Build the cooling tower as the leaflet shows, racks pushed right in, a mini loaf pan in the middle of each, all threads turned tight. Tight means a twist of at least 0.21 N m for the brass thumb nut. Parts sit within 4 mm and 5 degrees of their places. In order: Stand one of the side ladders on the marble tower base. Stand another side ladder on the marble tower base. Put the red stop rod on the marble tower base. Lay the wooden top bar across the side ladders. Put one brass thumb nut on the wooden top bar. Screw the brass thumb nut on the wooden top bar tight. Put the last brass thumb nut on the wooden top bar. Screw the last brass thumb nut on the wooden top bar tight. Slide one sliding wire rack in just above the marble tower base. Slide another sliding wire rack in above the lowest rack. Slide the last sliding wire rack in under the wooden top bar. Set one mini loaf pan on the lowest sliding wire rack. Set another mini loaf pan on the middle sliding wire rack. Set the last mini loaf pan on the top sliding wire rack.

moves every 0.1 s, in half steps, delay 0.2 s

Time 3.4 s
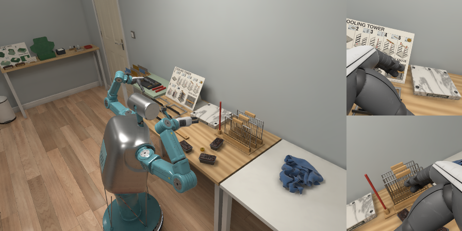C532 R503688541505549587600499495096t515488623i521606624m504606625e496717452 L438690662569559457446502416096t515512623i521394624m504394625e356725679

hold
L502500502
L510500508502502502500
L522500522505504505500
L539504538508508511500e526482518
L554512551511512514500e535480522
L569524565513512516500e546484528
L583540576515514518500e557490532
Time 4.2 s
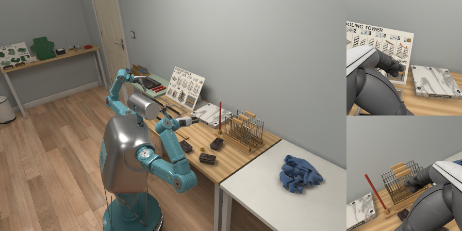C532 R503688541505549587600499495096t515488623i521606624m504606625e496717452 L442691667565563457443502418096t515512623i521394624m504394625e360723682

L591562585516516521500e565496533
L594588593515516526500e569508532
L592612593513514528500e569518530
L583632588514514530500e564526525
L567648579514516532500e558534518
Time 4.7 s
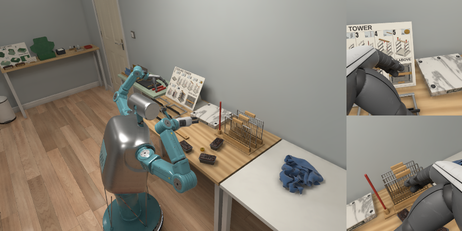C532 R503689541505549587600499495096t515488623i521606624m504606625e496717452 L463705687545579458432500427096t515512623i521394624m504394625e375722690

L551654566512516532500
L534648555509514529500e540546507
L518628541506512523500e531544504
L507604527506508519500e518534501
L505568515504506513500e512522500
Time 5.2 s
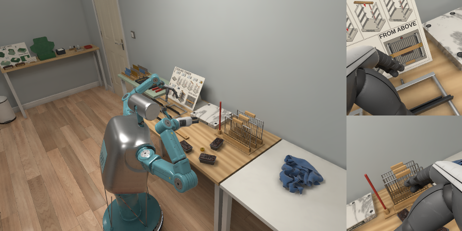C532 R503688541505549587600499495096t515488623i521606624m504606625e497717453 L478743707515591462423486437096t515512623i521394624m504394625e390731695

L501534508
hold
hold
hold
Lt500498501i500502501m500503500
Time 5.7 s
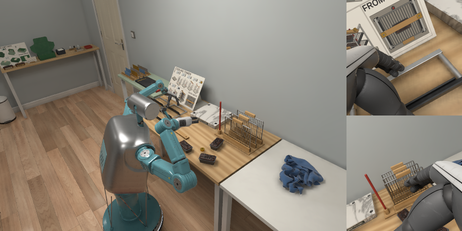C532 R503688541505549587600499495096t515488623i521606624m504606625e496717452 L479759711503593463422479441096t515512623i521394624m504394625e393736695

Lt500492501i500508501m500508500
Lt500489501i500511501m500512500
Lt500488500i500513500m500512500
Lt500488500i500511500m500512500
Lt500488500i500511500m500512500
Lt500486500i500512500m500512500
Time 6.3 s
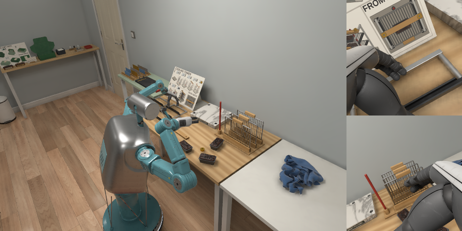C532 R503688541505549587600499495096t515488623i521606624m504606625e496717452 L479759711503593463422479441080t515501624i521406626m504405625e393736695

Lt500487500i500511500m500512500
Lt500498500i500501500m500501500
Lt500493499i500504499m500502499
Lt500499500i500504500m500504500
Lt500497500m500505500
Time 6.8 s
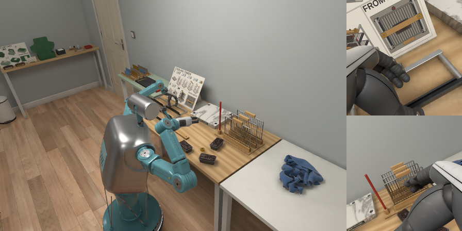C532 R503688541505549587600499495096t515488623i521606624m504606625e496717452 L479759711503593463422479441047t515484624i521422626m504422625e393736695

Lt500501500i500500501m500500501
Lt500492499i500504499m500501499
Lt500499500i500501500m500501500
Lt500496500i500504500m500503500
Lt500503500i500499500m500501500
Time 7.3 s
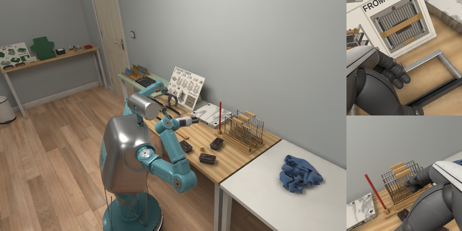C532 R503688541505549587600499495096t515488623i521606624m504606625e496717452 L479759711503593463422479441042t515481624i521425626m504424625e393736695

Lt500502500i500499500
hold
L500502498
L499518494
L500534490
L500542488500500502500
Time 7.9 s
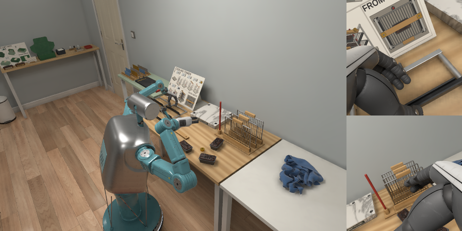C532 R503688541505549587600499495096t515488623i521606624m504606625e496717452 L479759711503593463422479441040t515481624i521426625m504426625e393736695

L500540490
L501524492
L500508498
L500500500
Lt500498500i500503500m500502500
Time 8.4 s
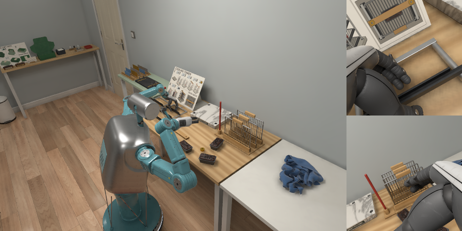C532 R503688541505549587600499495096t515488623i521606624m504606625e496717452 L479768708503593464422479441040t515481624i521426625m504426625e390735694

Lt500496500i500505500m500504500
Li500505500
Lt500497501i500505500m500504501
Lt500497501i500505500m500504501
Lt500497500i500505500m500505500
Lt500495500i500505500m500506500
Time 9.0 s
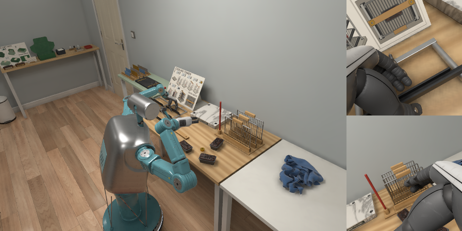C532 R503688541505549587600499495096t515488623i521606624m504606625e496717452 L479768708503593464422479440031t515477624i521432625m504430625e390735694

Lt500495500i500505500m500506500
Lt500495500i500505500m500505500
Lt500495500i500506500m500506500
Lt500495500i500506500m500506500
Lt499495500i500501500m500503500
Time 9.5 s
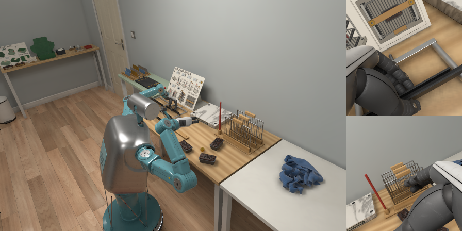C532 R503688541505549587600499495096t515488623i521606624m504606625e496717452 L479768708503593464422479440017t516471625i521439626m504438626e390735695

Lt500493498i500504498m500502498
Lt501486495i499508496m500504497
L500498500t502481493i499512495m500506497
L500478500
L500454500t502482494i500512496m500507497
L500442500
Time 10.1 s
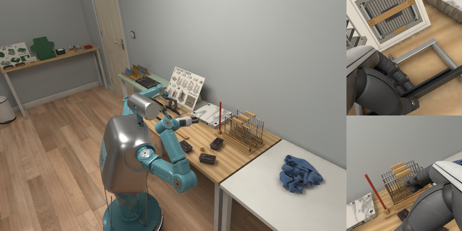C532 R503688541505549587600499495096t515488623i521606624m504606625e496717452 L479768708503593464422479441011t515468624i521442625m504441625e390735694

L500440500
L500442500
L500450500
L500470500
L500488500
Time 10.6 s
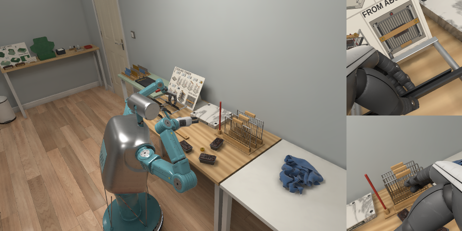C532 R503688541505549587600499495096t515488623i521606624m504606625e496717452 L479756709503593464422479440011t515468624i522443625m504441625e395736695

hold
hold
L502478498498500498500
L504452497495502497500
L502430498
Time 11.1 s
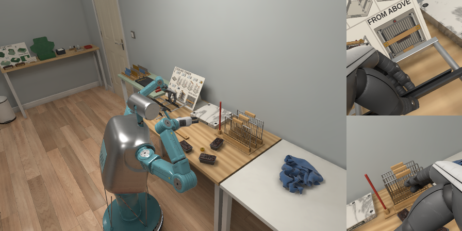C532 R503688541505549587600499495096t515488623i521606624m504606625e496717452 L479750709503593464422479440011t515468624i522443625m504441625e397737695

L500422500
L498430500503498504500
L498448500t504481494e533474500
L498470500503500504500e512480500
hold
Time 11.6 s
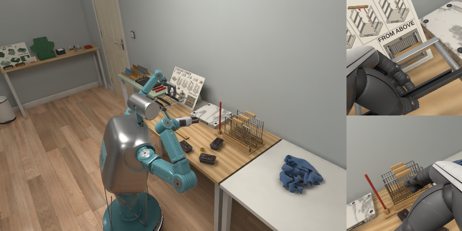C532 R503688541505549587600499495096t515488623i521606624m504606625e496717452 L479734708504593463422479441011t515468624i522443625m504441625e408734696

hold
hold
hold
R498492498e498492500 L498490500e504496497
R496478499e498482502 L496474499500500500500e507486495
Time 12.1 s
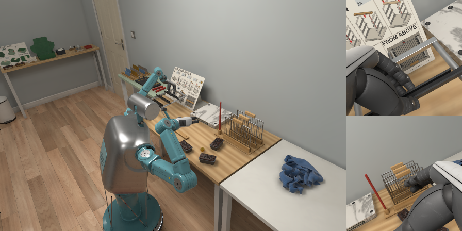C532 R503688541505549587600499495096t515488623i521606624m504606625e496717453 L479730708503593464422479441011t515468625i522443625m504441625e410731696

R493462497500500498500e497470505 L496460499e509472492
R495450497e502462510 L498450498500500500500e516466489
R498450498e498460509 L500450498e514460489
R498458500e494464503 L500456498e508460490
R500468500e492472499 L498466500t503480493i498511496m501505498e502466491
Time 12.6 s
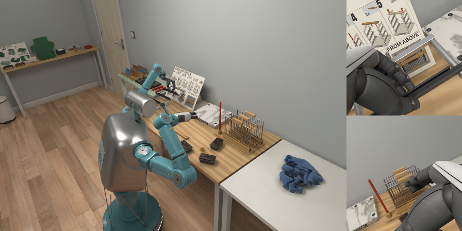C532 R502681540505549587600498496096t515488623i521606624m504606625e496711454 L478722708504593464422480440011t516469625i522444625m504442625e412726694

R500470500502500500500e491474498 L500468500e500466490
R500464500e489468498 L500464500e502462489
R500462500e489466498 L500460500500500500500e504462489
R500464500e492466501 L500464500e504462489
R500462502e492464501 L502460500e506458489
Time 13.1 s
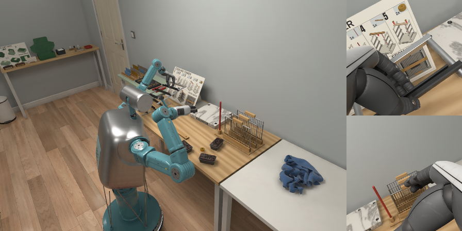C532 R501670540505548587600498496096t515488623i521606624m504606625e494702454 L478711708504593464422480440011t516469625i520443625m505442625e413716692

R502462500e492464501 L500460500e506458489
R502466500e492466501 L500464500e506460489
R504464501e492466503 L502464502e506458487
R502468502e490466500 L502468500498500502500t501480493m500503499e506460487
R504478501498500502500e489476496 L502480500e504470489
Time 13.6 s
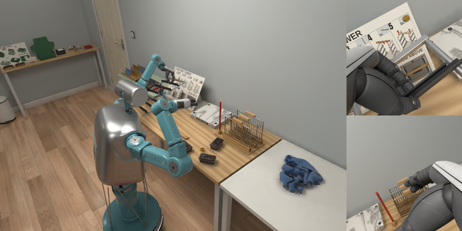C532 R502660540505548587600498496096t515488623i521606624m504606625e492693454 L478701708504593464422480440011t517469625i520443625m505443625e414705689

R504494501e496490499 L504494501e504492491
Re503500504 L502500502500502502500
hold
hold
hold
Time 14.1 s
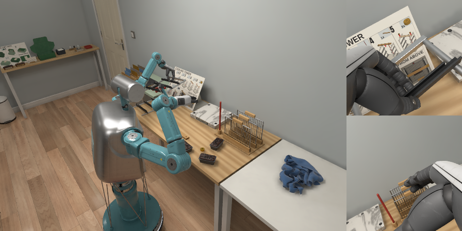C532 R503657541504549587600499496096t515488623i521606624m504606625e490689454 L479699709503593464422479440011t517468625i520443625m505443625e415700687

Lt499480493 B500500499
R502500500 B500503493
B501508483
B501513471
B502518461
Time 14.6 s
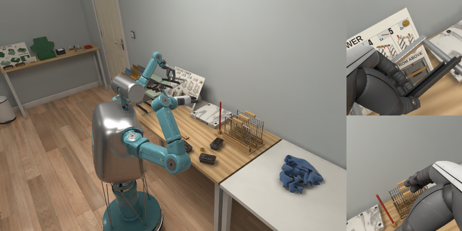C532 R502656540506549587600499494096t515488623i521606624m504606625e490689454 L481698708502593464421479442011t517468625i520443625m505443625e416700687

B503522451
B504526442
B504529435
B504531430
B505532426
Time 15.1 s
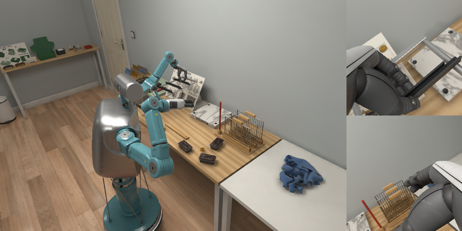C532 R497656531521549585597499476096t515488623i521606624m504606625e471689449 L506698700496593464412479457011t517468625i520443625m505443625e436700691

B505533424
B505534423
B505533425
B505532428
Lt498480493m500502500 B504529433
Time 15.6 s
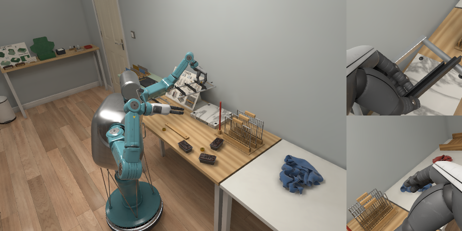C532 R484656519544549575586499450096t515488623i521606624m504606625e437689448 L541698678486593467404479484011t517468625i520443625m505443625e471700690

B504526440
B503523448
B502519457
B501515467
B501510478
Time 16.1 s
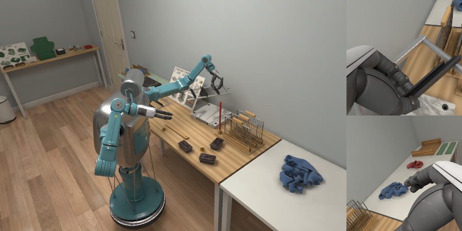C532 R472656512561549563572499431096t515488623i521606624m504606625e408689454 L564698654478593471402479506011t516468625i520443625m505442626e500699681

B501504490
hold
hold
hold
hold
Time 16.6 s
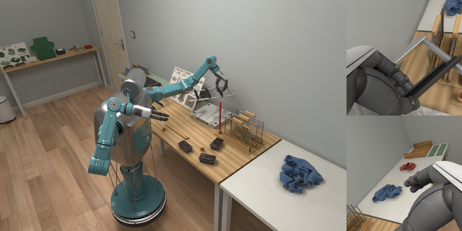C532 R469656511564549559568499427096t515488623i521606624m504606625e400689457 L569698647477593472403479512011t516468625i520443625m505442626e508700677

hold
hold
L499494504496512487500e483506528
L498490509491522471500
L500482510487526462500
L505474507486526458500
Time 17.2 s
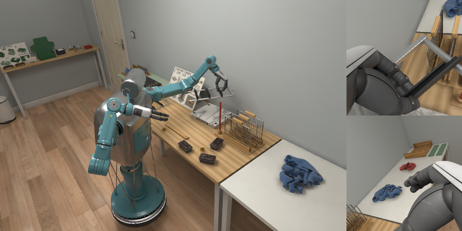C532 R469656511564549559568499427096t515488623i521606624m504606625e400689457 L569698647478593472403480513011t516468625i520443625m505442626e507700679

L511464502485524454500t503481493m500506497
L514458499485520452500
L518452497485516450500t506481493i500510496m500507497
L521448494485510450500
L524444489486504448500
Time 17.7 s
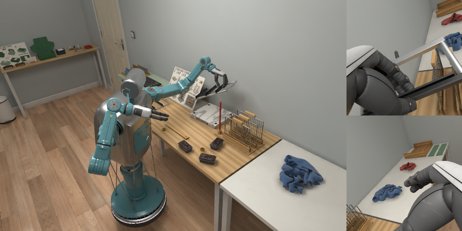C532 R469656511564549559569499427096t515488623i521606624m504606625e400689457 L572690648510592461410525535011t511468624i520444625m505440626e501707687

L526440489486498448500
L523440492489490449500
L521442494489484449500
L515446495491478451500
L512452500492472455500
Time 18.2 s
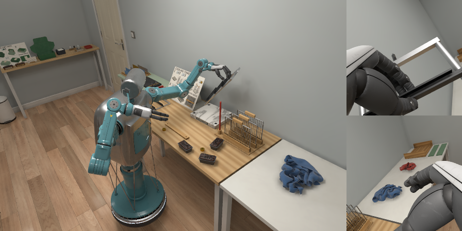C532 R469656511564549559568499427096t515488623i521606624m504606625e400689457 L580675646550572451433567531010t513468624i521443625m505441626e499714687

L505460503495466460500t504481494
L499468506495462462500
L494476511498458466500
L488484514499454470500
L483490519499452474500
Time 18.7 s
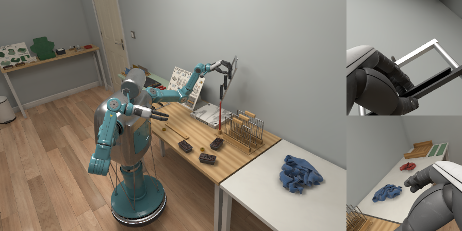C532 R469656511564549559568499427096t515488623i521606624m504606625e400689457 L584662647585542466460591512010t515467624i521443625m505441626e499724682

L480498524500450476500
L476506527500448478500
L473512529501448482500
L471516532499446484500
L470522534499446486500
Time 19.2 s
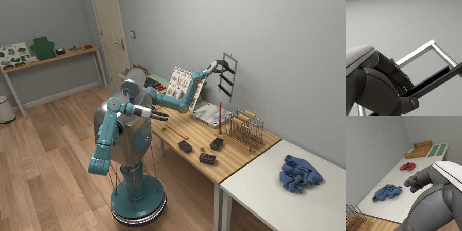C532 R469656511564549559568499427096t515488623i521606624m504606625e400689457 L580659654598518507482598498010t515467624i521443626m505442626e499739664

L468528536501446486500
L466532539502444487500e473532405
L466538539501444492500e473524430
L467540541501444492500e474520470
L465544543501444492500e479518510
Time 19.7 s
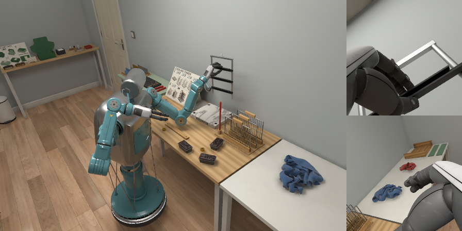C532 R469656511564549559568499427096t515488623i521606624m504606625e400689457 L570665666585505553498600494010t515467624i521442626m505442626e494750640

L463546543499444492500e487516539
L464548545499444494500e491510538
L464550545499444494500
L464554545497444496500
L464558545498444498500
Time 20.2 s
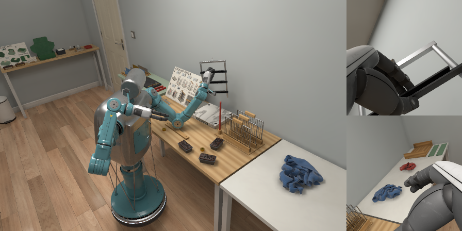C532 R469656511564549559568499427096t515488623i521606624m504606625e400689457 L559676679549500587508600496010t515467624i521442626m505442626e488755642

L466560545496444499500
L469560544494444501500
L475560539491444504500
L479558532487446506500
L488550523485454507500
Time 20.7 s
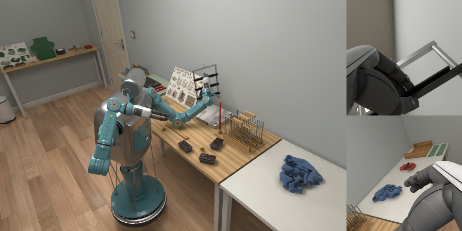C532 R469656511564549559568499427096t515488623i521606624m504606625e400689457 L549690690506501600512599498010t515467624i521442626m505442626e488755645

L494540513485462509500
L497524507491478506500
hold
hold
L500498500498500500500
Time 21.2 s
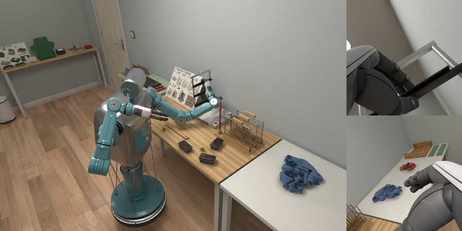C532 R469656511564549559568499427096t515488623i521606624m504606625e400689457 L543704696463510592507599492010t515467624i521442626m505442626e494749644

hold
hold
L498504500500496500500
L496508503500494502500
L497508505502492502500
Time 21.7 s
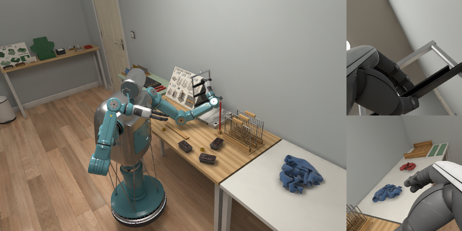C532 R469656511564549559568499427096t515488623i521606624m504606625e400689457 L543704696463511592507599491010t516467624i521442626m505442626e494749644

L496508503502492502500
L498504500500494502500
L498502500
hold
L500500500
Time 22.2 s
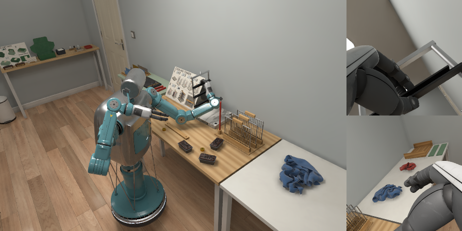C532 R469656511564549559568499427096t515488623i521606624m504606625e400689457 L542706697457510590506600492010t516467624i521442626m505442626e495748645

hold
L498502500
L496506503
L496508503
L498508500
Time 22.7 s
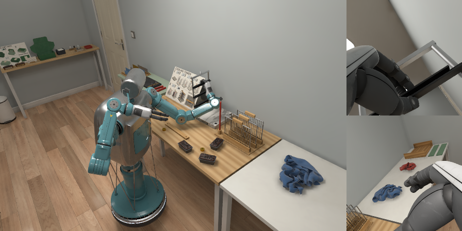C532 R469656511564549559568499427096t515488623i521606624m504606625e400689457 L542706697457510590506600492010t516467624i521442626m505442626e495748645

L500508500
L500508500
L500506500
L500506500
L500508500
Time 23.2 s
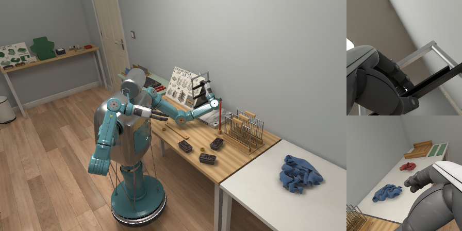C532 R469656511564549559568499427096t515488623i521606624m504606625e400689457 L542708697457510590506600492010t516467624i521442626m505442626e494749645

L500508500
hold
hold
hold
L502510498
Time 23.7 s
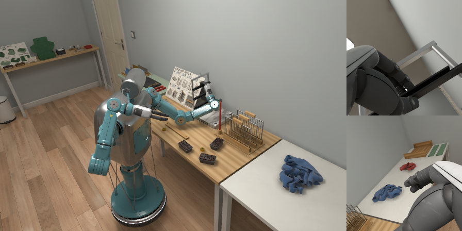C532 R469656511564549559568499427096t515488623i521606624m504606625e400689457 L542710697457510590506600492010t516467624i521442626m505442626e494750645

L504520497
L504526497
L504524497t503486495i500510496m500504498
L502516500t501496499i500504499m500502499
L502506500t500501500i499500500m500500499
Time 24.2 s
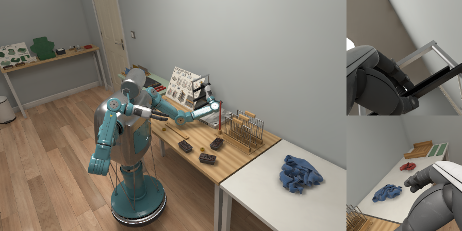C532 R469656511564549559568499427096t515488623i521606624m504606625e400689457 L542714697457509590506600492010t516467624i521442626m505441626e493750645

L500504500t499502501i499500500m500500499
Lt500503500i500499499m500499499
Lt500503500i500499499m500499500
Lt500506500i500494499m500495500
Lt500510500i500488499m500488500
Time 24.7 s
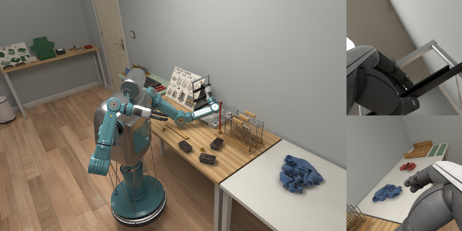C532 R469656511564549559568499427096t515488623i521606624m504606625e400689457 L543716697457509590506600492015t516469624i521439626m504438626e493750645

Li500488499m500488499
Lt500505500i500494500m500494500
hold
hold
hold
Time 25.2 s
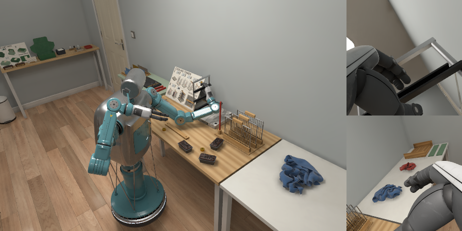C532 R469656511564549559568499427096t515488623i521606624m504606625e400689457 L542716697457510590506600492037t515479624i521427625m504426625e493750645

hold
L503504495
L507510493
L507512493
L502512498
L500512500
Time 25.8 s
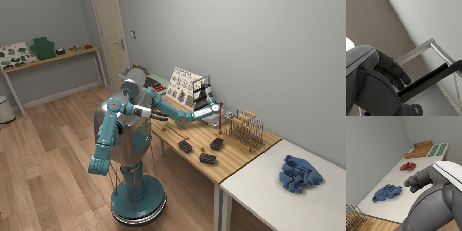C532 R469656511564549559568499427096t515488623i521606624m504606625e400689457 L543717696457510590506600492037t515479624i521427625m504427626e494750644

L500510500
Li500501500m500502499
L500506502
L500504502i500503500
Li500504500m499504499
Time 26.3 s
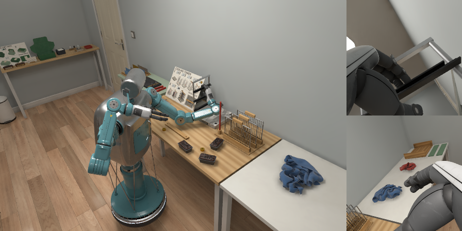C532 R469656511564549559568499427096t515488623i521606624m504606625e400689457 L543719696457509590506600493039t515479624i521425626m504425626e494750644

Lm499505499
L500506500i500505500
L500508500i500505499m500506499
L500512502
L500512502i500506499m501507498
Li500507499m501508498
Li500508499m500509498
L500510502i500509498m500510497
